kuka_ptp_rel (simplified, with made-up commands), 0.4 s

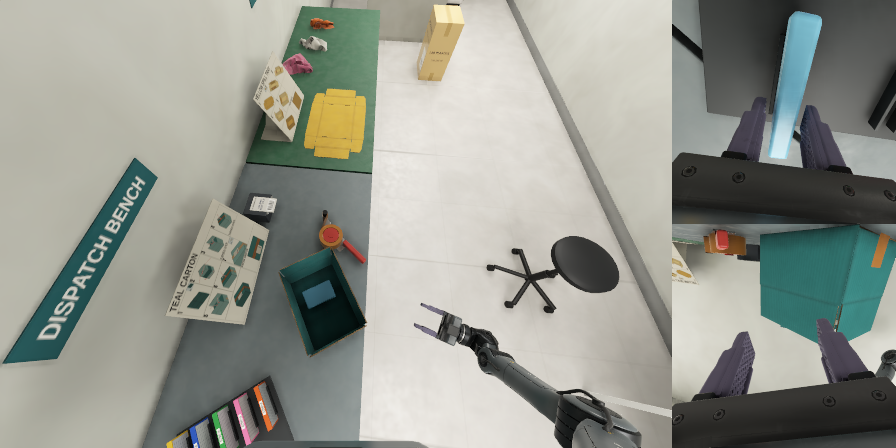R joints 1 45 -67 49 25 76 27, 279 -305 130, 41 91 -7, -89 38 -25, 64. L joints -20 48 -120 83 51 -34 -70, -254 329 70, 0 0 -100, 49 -87 0, 37. Torso joints 762. Base. Head 0 64. Camera 222 0 1004, 44 0 -90, 0 -100 0

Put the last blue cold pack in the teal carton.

L: GRIP(30.7)
